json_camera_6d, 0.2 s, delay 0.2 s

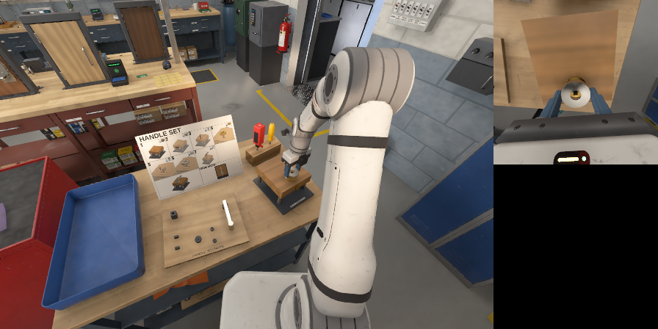R 191 27 828, -1 68 73, 83 -40 38, 54. Base. Camera 779, 0 -68 -73
{"arm": {"position": [0.191, 0.027, 0.828], "rotation": [-0.554, -0.611, 0.566, 0.833, -0.401, 0.382], "gripper": 0.054}, "base": [0.000, 0.000, 0.000]}

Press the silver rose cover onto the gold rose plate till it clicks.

{"arm": {"position": [0.191, 0.042, 0.844], "rotation": [-0.553, -0.611, 0.566, 0.833, -0.401, 0.381], "gripper": 0.044}, "base": [0.000, 0.000, 0.000]}
